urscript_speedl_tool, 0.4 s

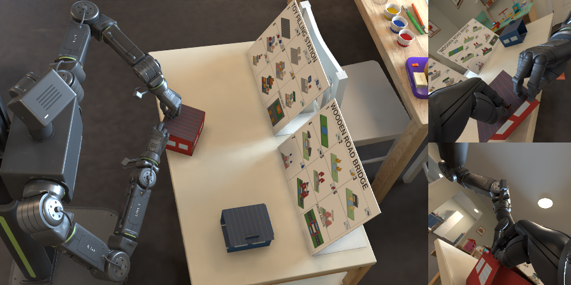R -77 1581 1097, 22 46 86, 20 -89 42, 0, tips 10 35 103, 18 35 101, 5 48 105, -9 35 47, -18 35 43. L -48 1571 1142, -5 100 -2, -92 -4 40, 0, tips 13 -34 104, 18 -42 106, 5 -41 104, -10 -40 101, -23 -40 92. Base. Camera 1680, 6 83 55, 100 -7 0

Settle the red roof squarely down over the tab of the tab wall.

speedl(in_tool([0.011, 0.001, 0.001, 0.00, 0.00, 0.00]), a=5) # right
rq_move(255) # right
set_thumb([0.000, 0.000, 0.000]) # right
set_index([0.000, 0.000, 0.000]) # right
set_middle([0.000, 0.000, 0.000]) # right
set_ring([0.000, 0.000, 0.000]) # right
set_little([0.000, 0.000, 0.000]) # right
speedl(in_tool([0.002, 0.009, -0.001, 0.00, 0.00, 0.00]), a=5) # left
rq_move(255) # left
set_thumb([0.000, 0.000, 0.000]) # left
set_index([0.000, 0.000, 0.000]) # left
set_middle([0.000, 0.000, 0.000]) # left
set_ring([0.000, 0.000, 0.000]) # left
set_little([0.000, 0.000, 0.000]) # left
set_base([0.000, 0.000, 0.000])
